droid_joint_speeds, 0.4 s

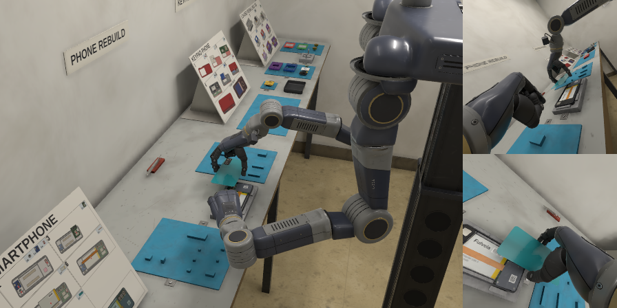R joints -22 4 2 98 -13 -66 20, 471 -99 64, 1 0 -100, 100 0 1, 72, tips 15 2 124, 24 90 125, 7 90 125, -10 43 56, -22 41 51. L joints 17 -2 13 80 84 -90 -102, 410 139 92, 35 -64 -68, -32 60 -73, 0, tips 21 -44 80, 18 -48 124, 6 -43 74, -10 -40 66, -22 -39 60. Torso joints 689. Base. Camera 120 1131 849, 24 -84 -49, -96 -28 2

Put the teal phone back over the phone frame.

[-0.38, 0.00, -0.34, -0.08, -0.40, -0.15, 0.75, 0.40, 0.000, 0.000, 0.000, 0.000, 0.000, 0.000, 0.000, 0.000, 0.000, 0.000, 0.000, 0.000, 0.000, 0.000, 0.000, 0.02, 0.02, 0.03, -0.02, -0.01, -0.05, 0.00, 1.00, 0.000, 0.000, 0.000, 0.000, 0.000, 0.000, 0.000, 0.000, 0.000, 0.000, 0.000, 0.000, 0.000, 0.000, 0.000, 0.000, 0.000, 0.000, 0.000]
